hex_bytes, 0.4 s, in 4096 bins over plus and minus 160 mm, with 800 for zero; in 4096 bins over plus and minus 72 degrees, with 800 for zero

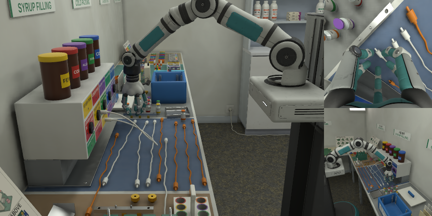R -139 514 1447, 1 100 4, -15 4 -99, 42, tips 0 -29 147, 26 -8 147, 18 25 147, -16 23 147, -26 -8 147. Base. Camera 1375, -1 33 94, 100 2 0

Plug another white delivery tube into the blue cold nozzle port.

7F67FC796800800800D5C80081D7EE7CF8117E77DC7CA7EE8257CE7E782880E7E8800800800
